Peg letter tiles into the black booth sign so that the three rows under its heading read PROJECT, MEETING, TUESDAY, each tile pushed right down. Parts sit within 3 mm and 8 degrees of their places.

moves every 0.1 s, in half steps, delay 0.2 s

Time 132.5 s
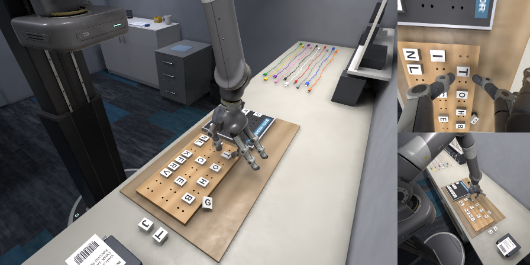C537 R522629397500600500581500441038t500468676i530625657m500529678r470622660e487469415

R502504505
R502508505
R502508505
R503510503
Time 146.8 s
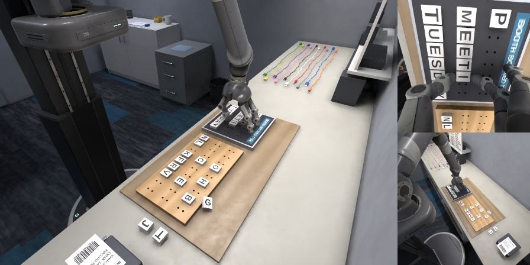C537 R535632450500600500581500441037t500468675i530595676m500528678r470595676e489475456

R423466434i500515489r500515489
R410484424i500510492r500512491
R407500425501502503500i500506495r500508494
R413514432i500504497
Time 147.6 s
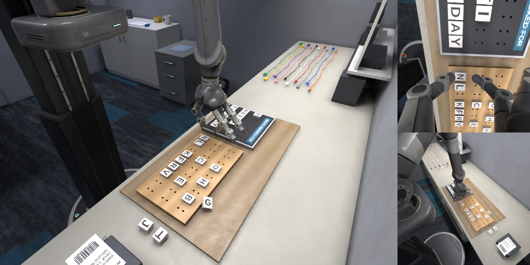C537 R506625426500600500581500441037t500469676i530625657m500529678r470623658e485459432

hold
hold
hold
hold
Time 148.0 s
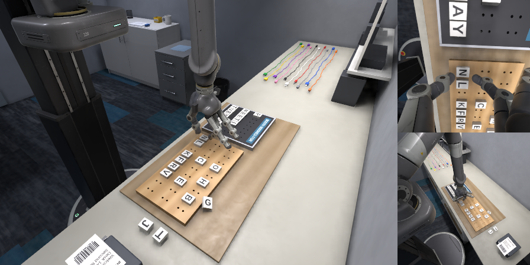C537 R502629423500600500581500441037t500469676i530625657m500529678r470623659e487463427

R501504503
R500508504
R501510507
R502510505
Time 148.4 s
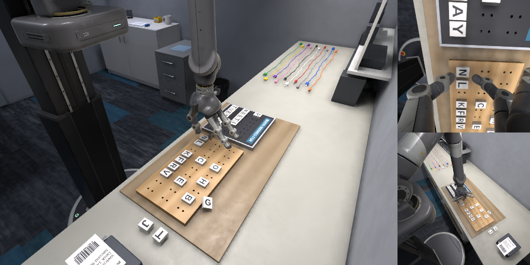C537 R502629423500600500581500441037t500469676i530625657m500529678r470623659e487463428

R499512502500498500500
R498512499
R501510498
R500510500
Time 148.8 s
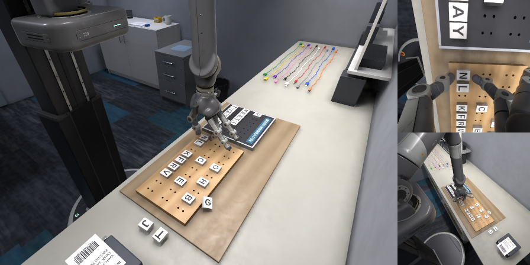C537 R503632424500600500581500441037t500469676i530625657m500529678r470623659e488465428

R500508500
R500504500
hold
hold
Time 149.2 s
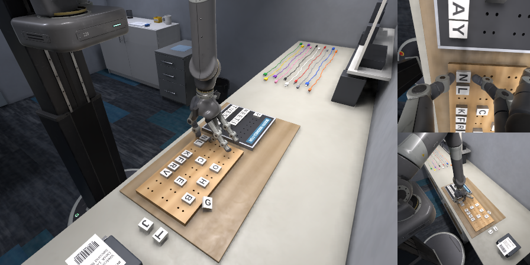C537 R503634424500600500581500441037t500469676i530625657m500529678r470623659e488467428

Rt500506500m500495500r500502498
hold
Rt500506500m500495500
Rt500502499m500498499
Rt500504498i500498502m500493498r500501499
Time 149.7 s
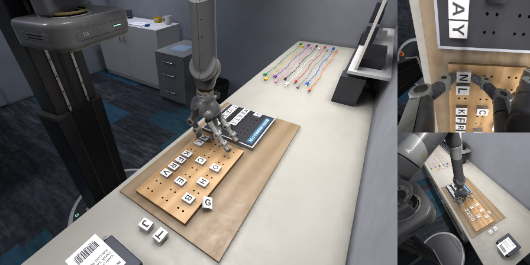C537 R503634424500600500581500441031t500472677i530625657m500526679r470622660e488467428

Rt500507497i500493506m500489496r500496503
R500498500i500491508r500492506
R500490500t500507498i500491507r500492506
R502476501i500491506m500490497r500496503
R505464504i500494504r500499501
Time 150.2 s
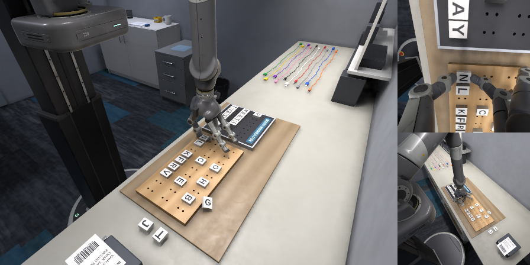C537 R503634424500600500581500441029t500473676i530618663m500525678r470612667e488467428

R520458515i500498501
R548460535
R573472549
R585488561
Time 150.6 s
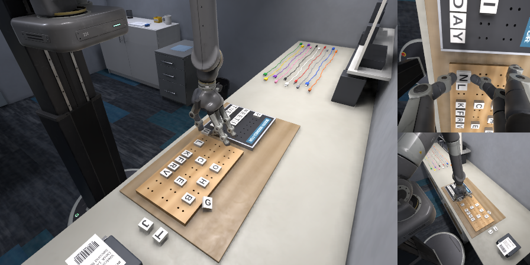C537 R506626427500600500581500441029t500473676i530604673m500525678r470609670e486461431

R584502560i500505497r500499501
R572514551
R555524540
R534528523499500497500
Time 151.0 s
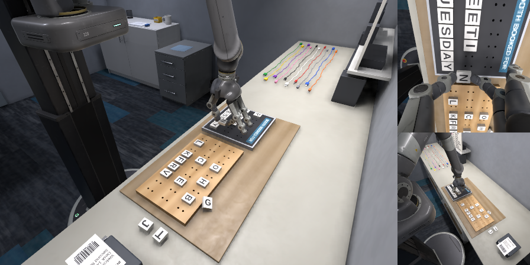C537 R524624439499600500581501441029t500473676i530605673m500525678r470608670e487463446

R515522511
R505510504
R500502500
hold
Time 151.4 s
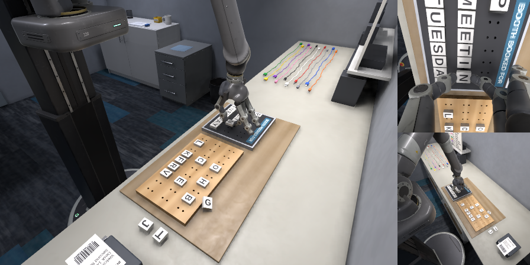C537 R531629444500600499581500441029t500473676i530608670m500525678r470606672e489471452

hold
R498502499
R498506499
R498510499
R500510500
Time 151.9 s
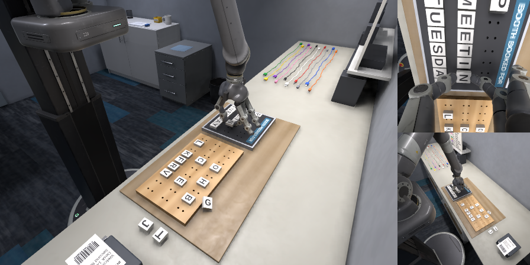C537 R530629444500600500581499441029t500473676i530608670m500525678r470606672e489471452

R500510500
R500512500
R500512500
R500510500
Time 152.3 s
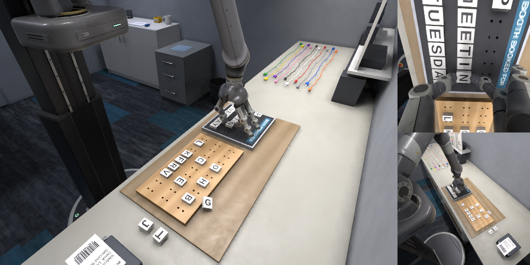C537 R530632444500600500581500441029t500473676i530608670m500525678r470606672e489473452

R500508500
R498506499
hold
hold
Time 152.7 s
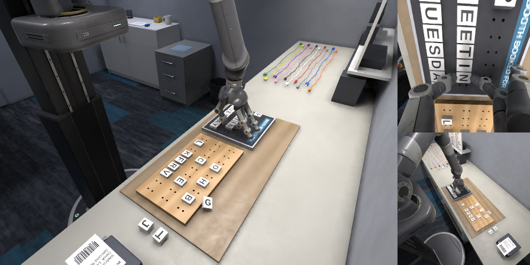C537 R530634444500600500581499441029t500473676i530608670m500525678r470606672e490475451

Rt500505499m500493498r500501499
Rt500501500m500498500
Rt500499500m500501500r500501500
Rt500497500m500502500
Rt500497500m500502500
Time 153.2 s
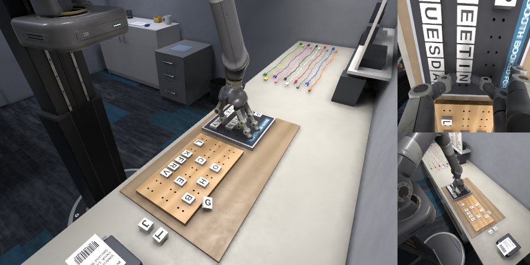C537 R530634444500600500581500441030t500473676i530608670m500526678r470604673e490475451

Rt500497500
Rr500499501
Rm500502499r500501500
R500500500t500498500
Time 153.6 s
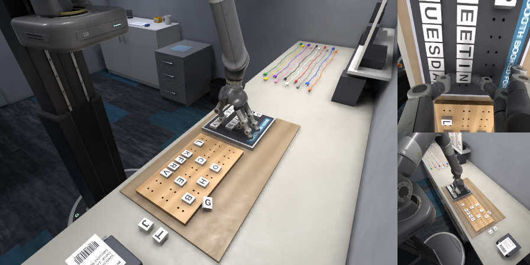C537 R530634444500600500581500441034t500471675i530608670m500527678r470606672e490475451

R500490500m500501500
R500480496500498500500t500498500
R496466483502494501500i500508495r500508494
R491458464503486503500i500511492r500515489
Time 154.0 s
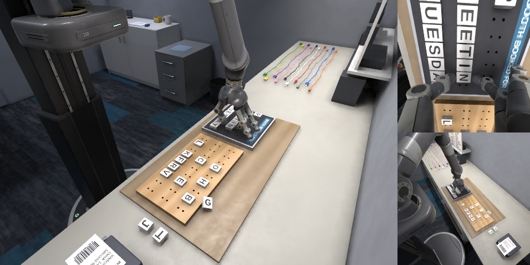C537 R530634444500600500581500441037t500469675i530608670m500529677r470605672e490474451

R483464430506462507500i500509493r500512491
R479476403511440511500r500509493
R477484391514432512500i500505496r500505496
R476488391517430511500i500506495r500505496e488504376
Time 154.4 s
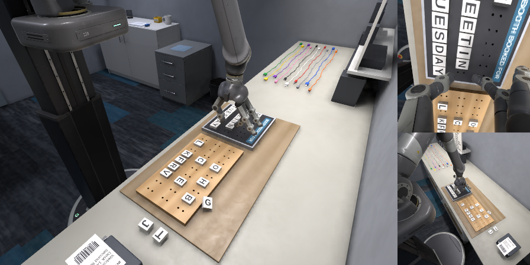C537 R528626436498600501589502455038t500468675i530615665m500529678r470613667e489467442

R476492395519428508500i500505496r500512490
R474496399521430506500i500505496
R475498397523430507500i500505496r500508493
R478500396524430505500i500505496
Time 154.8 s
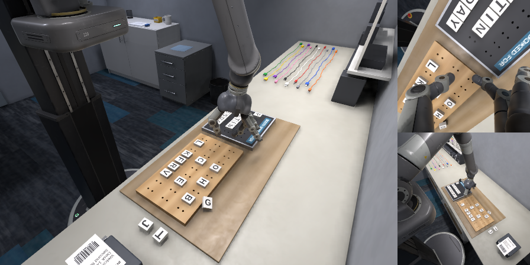C537 R523623412488599509599511508038t500468675i530619662m500529678r470617664e486467414

R477502398524432504500
R474504399527432502500
R474506399529434499500i500502498
R476508400529436497500
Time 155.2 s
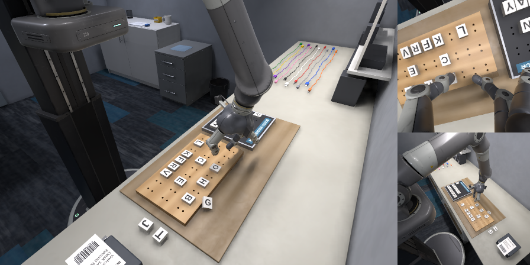C537 R517623390477596517580508560038t500468675i530623658m500529678r470625657e479475391

R475510401531438498500e456578424
R474514399531438498500e447596422
R472520398529446497500e462596450
R472524409526454495500
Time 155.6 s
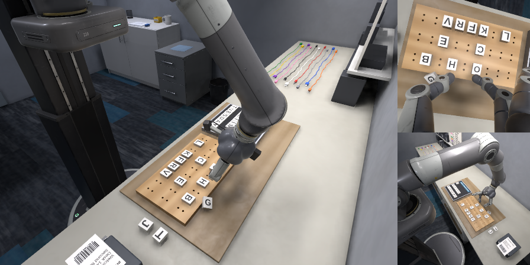C537 R511624368468591525541489591038t500468675i530623659m500529678r470625657e471489374

R480528438516470498500
R488528465506486500500
R493520486500496500500
hold
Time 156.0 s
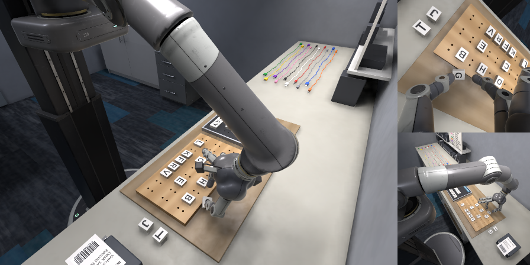C537 R505628348461587530508470595038t500468675i530623659m500529678r470625657e465508367

hold
R502500501
hold
hold
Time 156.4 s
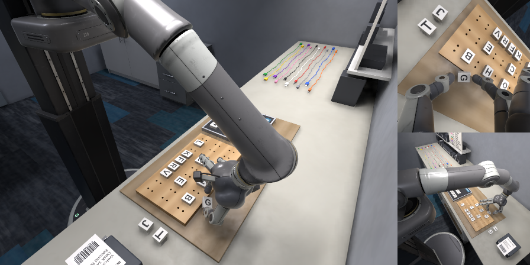C537 R504631346460587530506470595038t500468675i530623659m500529678r470625657e465511367

R501504503
R502508505498500499500
R501510507497500497500
R500508506
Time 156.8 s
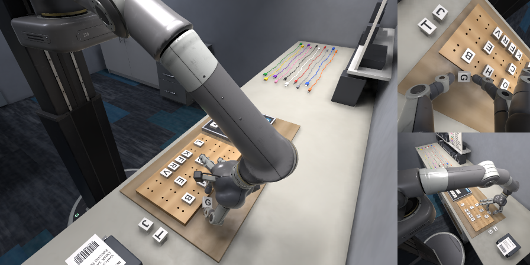C537 R504631347460587530506470595038t500468675i530623659m500529678r470625657e465512368

R498508504
R497510503
R497510503
R494510504
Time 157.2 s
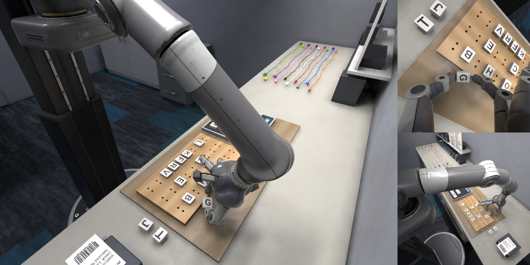C537 R504633348462588529506471596038t500468675i530623659m500529678r470625657e465511367

R495508502
R497504501
hold
hold
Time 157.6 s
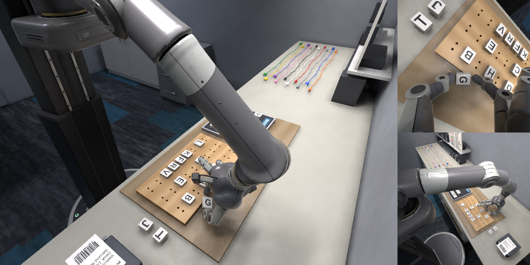C537 R503636348462588529506471596038t500468675i530623659m500529678r470625657e464512367

Rt500504500i500502498m500496500
hold
Rm500496500
Rt500504500m500496500
Rt500501500m500498499
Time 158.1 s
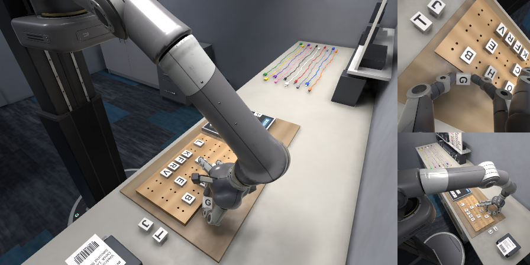C537 R503636348462588529506471596032t500471675i530622659m500526678r470625657e464512367

Rt500503499i500500499m500494498r500497502
Rt500505499i500496504m500490497r500493506
Rt500506498i500493506r500493506
R500498500i500493506r500492506
R500490500t500507498i500493505r500492506
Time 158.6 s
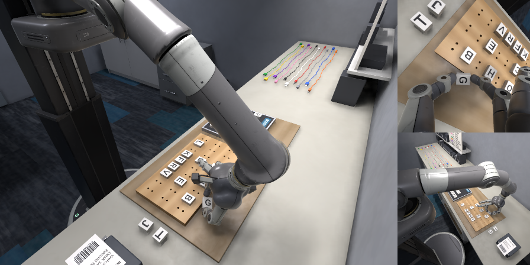C537 R503636348462588529506471596029t500471676i530618663m500524677r470620661e464512367

R500478504i500494504r500492506
R503462514497504501500i500497502r500492505
R509454532490514503500r500492505
R516460563481534503500i500502498m500491497r500492505e515412515
